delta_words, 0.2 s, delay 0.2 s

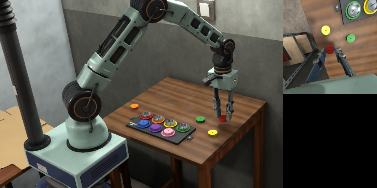R 227 824 1362, 0 100 0, -76 0 64, 35. Base. Camera 882, -5 46 89, 99 11 0

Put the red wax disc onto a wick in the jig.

R left 79 up 34 away 28 close 2
